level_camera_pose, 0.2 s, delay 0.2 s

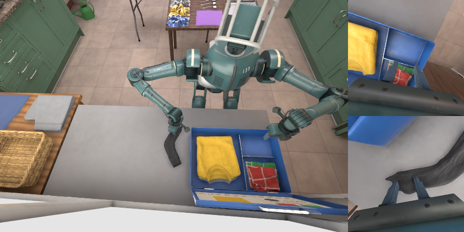R -30 929 379, -1 100 -1, -47 -1 -88, 40. L 446 760 263, -1 100 0, 100 1 3, 41. Base. Camera 1725, -4 89 46, 100 5 0
R492732345499600499453499412040 L612690316499600500600501503041 B500500500

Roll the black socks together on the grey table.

R492733345500600499453499412035 L611690316
